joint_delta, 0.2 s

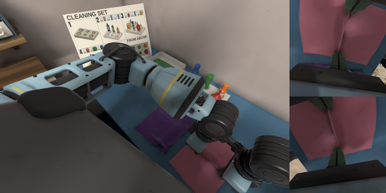R joints 112 37 -103 124 74 -79 12, 389 -131 -3, 1 0 -100, 97 -23 1, 2. L joints 108 11 -97 101 76 -84 -12, 417 -17 -5, 1 0 -100, -97 23 0, 2. Torso joints 367. Base. Head 36 52. Camera 189 44 481, 50 36 -79, 59 -81 0

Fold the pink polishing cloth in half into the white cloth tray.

R509502508506513492500498 L508500509507510490503498 B500500500 E500500
